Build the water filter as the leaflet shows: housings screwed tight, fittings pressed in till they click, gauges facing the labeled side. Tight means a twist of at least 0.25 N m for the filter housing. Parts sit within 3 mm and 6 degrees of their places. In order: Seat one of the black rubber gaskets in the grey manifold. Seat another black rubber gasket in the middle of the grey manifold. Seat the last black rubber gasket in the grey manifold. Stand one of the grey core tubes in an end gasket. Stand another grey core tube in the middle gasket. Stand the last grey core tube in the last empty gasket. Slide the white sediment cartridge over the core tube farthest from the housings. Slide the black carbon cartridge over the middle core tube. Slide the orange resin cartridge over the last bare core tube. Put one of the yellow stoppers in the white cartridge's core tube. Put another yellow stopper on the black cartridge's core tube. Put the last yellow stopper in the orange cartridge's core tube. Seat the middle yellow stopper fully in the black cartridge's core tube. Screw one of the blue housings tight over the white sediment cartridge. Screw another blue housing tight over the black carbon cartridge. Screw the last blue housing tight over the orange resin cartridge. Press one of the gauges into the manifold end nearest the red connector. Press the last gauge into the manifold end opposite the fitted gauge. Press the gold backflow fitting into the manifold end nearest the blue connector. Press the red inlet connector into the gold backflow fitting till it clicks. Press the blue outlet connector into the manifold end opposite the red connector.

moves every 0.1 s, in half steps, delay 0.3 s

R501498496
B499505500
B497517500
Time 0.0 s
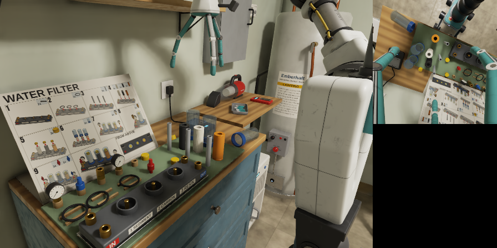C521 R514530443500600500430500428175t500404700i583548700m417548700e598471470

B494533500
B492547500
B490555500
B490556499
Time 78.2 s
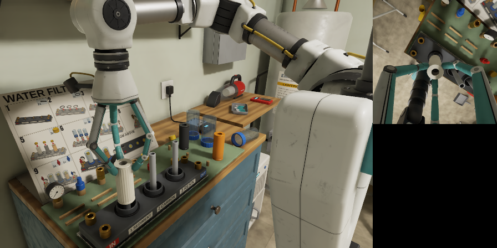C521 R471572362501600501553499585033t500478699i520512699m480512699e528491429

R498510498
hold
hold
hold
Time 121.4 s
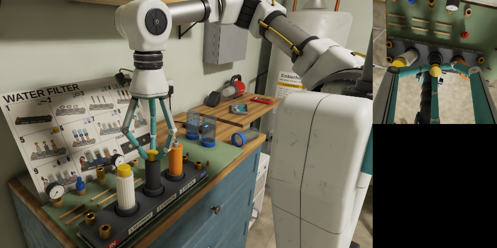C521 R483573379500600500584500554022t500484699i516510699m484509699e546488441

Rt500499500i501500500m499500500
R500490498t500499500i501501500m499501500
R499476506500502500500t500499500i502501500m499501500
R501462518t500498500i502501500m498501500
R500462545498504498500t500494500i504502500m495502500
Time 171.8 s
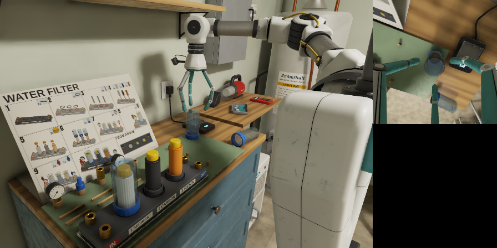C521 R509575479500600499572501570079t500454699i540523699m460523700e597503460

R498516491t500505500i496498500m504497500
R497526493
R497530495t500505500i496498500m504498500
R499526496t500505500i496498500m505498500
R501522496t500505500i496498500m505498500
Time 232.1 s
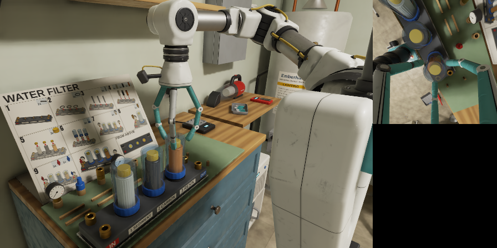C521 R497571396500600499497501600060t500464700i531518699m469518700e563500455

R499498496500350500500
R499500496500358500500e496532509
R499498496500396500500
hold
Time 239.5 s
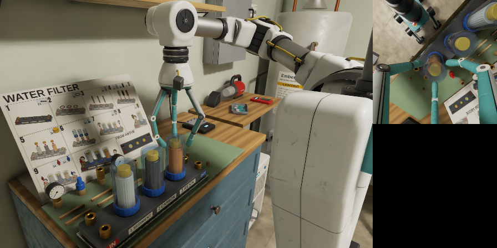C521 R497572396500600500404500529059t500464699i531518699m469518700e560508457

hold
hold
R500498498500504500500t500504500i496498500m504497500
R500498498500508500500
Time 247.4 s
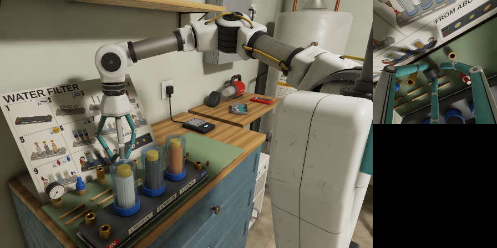C521 R454596411500600500599500489028t500478699i518510699m483509699e536505443

Rt500504500i496498500m504497500
Rt500500501i500499500m501499500
Rt500504499i495497498m506496498
Rt500507497i492495497m508495496
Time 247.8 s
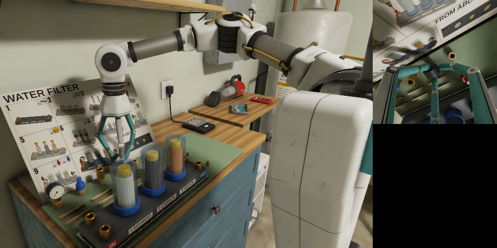C521 R454596411500600500599500489020t500482699i514508700m487508700e536505443

Rt500508497i491495497m509495496
Rm509494497
hold
hold
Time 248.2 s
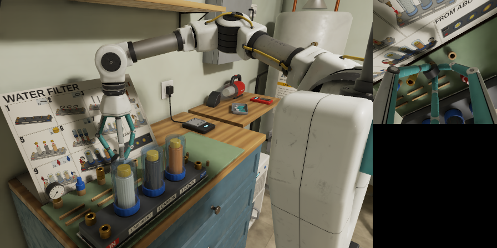C521 R454596411500600500599500489018t500483699i513507699m488507699e536505443

R498494498
R498488498
R500470498
R505452497
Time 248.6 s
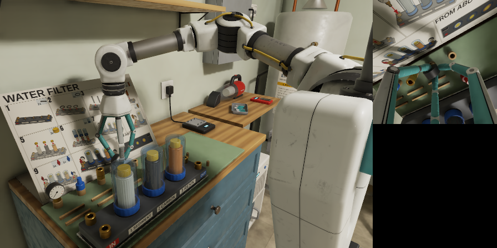C521 R454596411500600500599500489017t500483699i513507699m488507700e536505443

R518436499
R536432501
R566432505
R592432507
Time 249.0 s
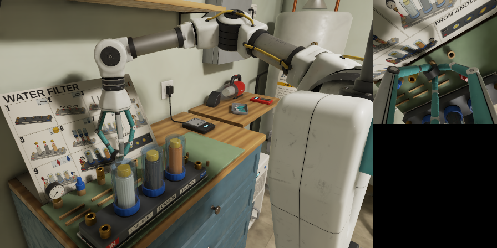C521 R454591411500600500599500489017t500483699i513507699m488507700e536503442

R610434511500502498500
R618436512
R620436513i492496498m508493497e608466531
R620442511
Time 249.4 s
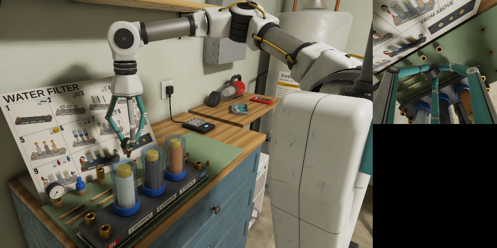C521 R464580412499600500599501489017t500483699i513507699m488507700e545497445

R618456510
R614478510
R600512509
R586538508
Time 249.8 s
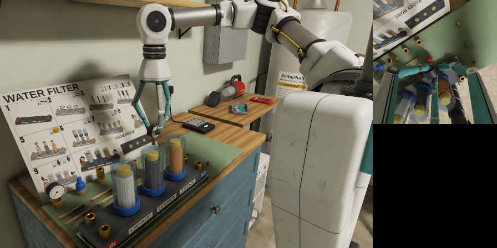C521 R484571414499600500599501488017t500483699i512507700m488507700e562491451

R564552504
R544550502
R525534499500502500500
hold
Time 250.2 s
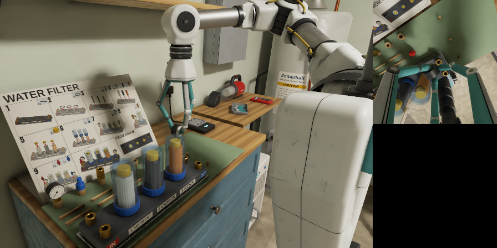C521 R500573416500600500599500489017t500483699i512507700m488507700e578492455

R503506496
hold
hold
hold
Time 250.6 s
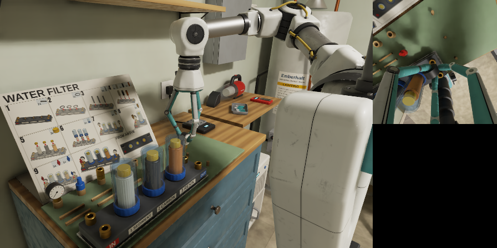C521 R504579417500600500599500488017t500483699i512507700m488507700e582496457

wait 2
R500502498e504498499
R500506498500498500500
R500510498
R501512496
R501514496
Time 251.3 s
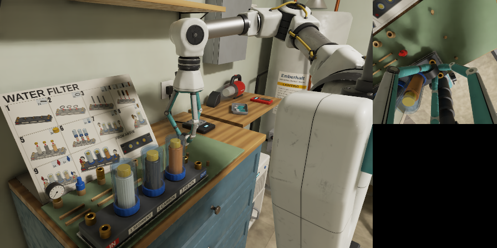C521 R504579417500600500599500488017t500483699i512507700m488507700e582496457

R501514496
R500514498
R500514498
R500514498
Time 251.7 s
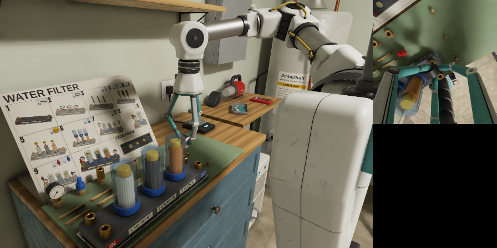C521 R504581417500600500599500488017t500483699i512507700m488507700e582496457

R501512496
R501512496
R499510496
hold
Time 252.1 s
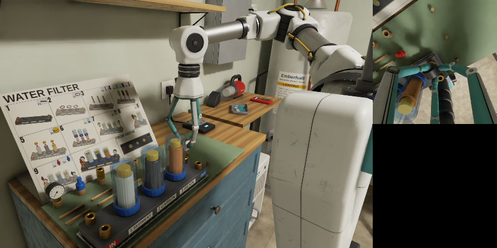C521 R504584417500600500599500489017t500483699i512507700m488507700e582497458

hold
R500498498
R500498498
hold
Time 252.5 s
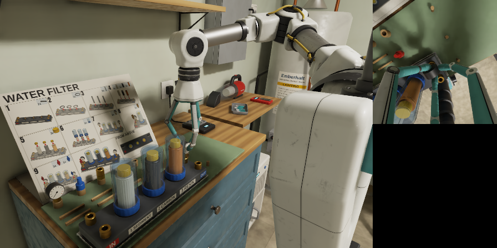C521 R504586417500600500599500489017t500483699i512508700m488507700e581498458

Rt500509498i489492495m513490494
Rt500520493i475484488m527482486
R501500496t500533486i460476477m542475475
Rt500538483i457475473m545473471
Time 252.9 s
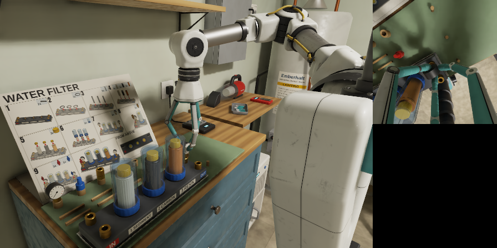C521 R504586417500600500599500489017t500483699i512508700m488507700e581498458

R501502496
R499504496t500536484m544471471
R499510496i458476475
R499512496
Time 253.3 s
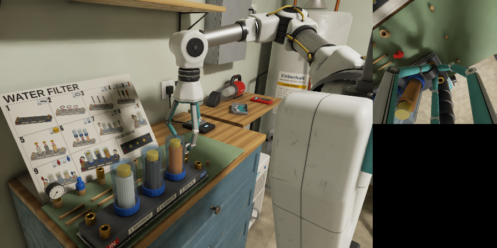C521 R504586417500600500599500488013t500485698i510506698m490507699e581498458

R501514496
R501518496
R501522496
R501524496
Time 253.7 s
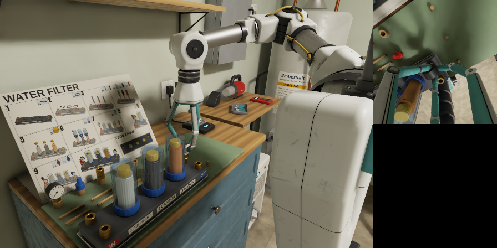C521 R504587417500600500599500488013t500485698i510506698m490507699e581499458

R498498498500500500500t500536484i457475474m544473473
R501498496
hold
hold
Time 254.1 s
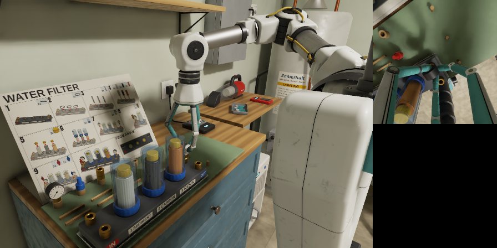C521 R504588417499600500599501488013t500485698i510506698m491508698e581499458

hold
hold
R501500494500498498500
R501496494
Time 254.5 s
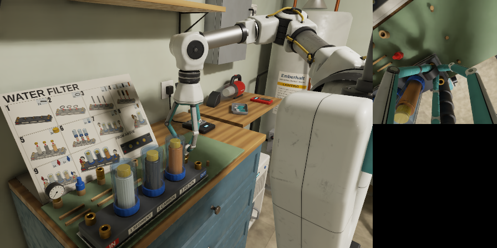C521 R504588417499600500599501488013t500486698i510506698m491508698e581500458

R501492494
hold
hold
hold
R501498496
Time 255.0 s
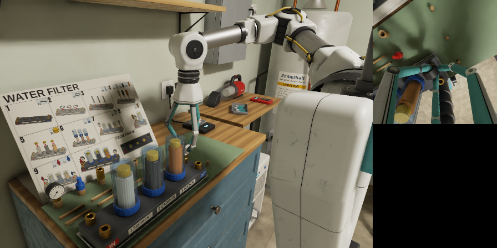C521 R504587417500600500599500489013t500485698i510506698m491508699e581499458

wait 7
Rt500525490i469482484m532479483
Rt500508498i491494497m510494497
Rt500499500i501500500m499500500
Rt500499500i501501500m499501500
Rt500499499i501501499m499501499
Rt500499499m499501499
Rt500494500i507504500m493504500
Rt500486501i513507501m487506501
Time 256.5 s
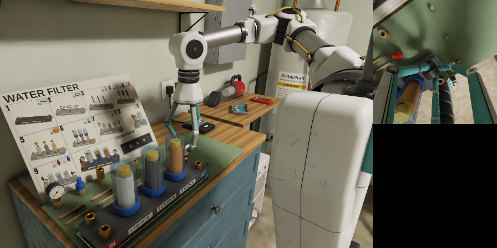C521 R504587417500600500599500489018t500482698i512507699m489509699e581499458

Rt500487501i513507501m487505500
Rt500493501m492503500
Rt500500501m496501500
hold
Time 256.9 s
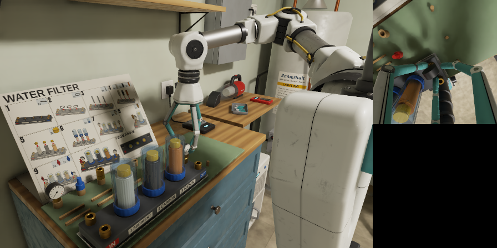C521 R504587417500600500599500489039t500472699i521512699m479514699e581499458

hold
R501494496
R501490494
R501488494
R499484496
R499466496
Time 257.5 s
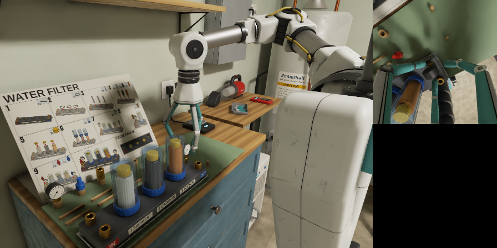C521 R504587417500600500599500489048t500469700i526515699m473515699e581499458

R495442495
R484412487500494500500
R470394478500490500500
R451396468500484500500e462454474
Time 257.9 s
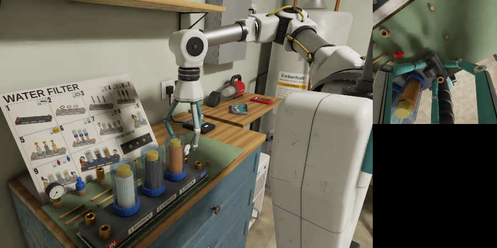C521 R504585417500600500599500489048t500469700i526515699m473515699e581499458

R435412459500478500500e439456468
R415442445500472500500
R396470435500466500500
R383500429500462500500
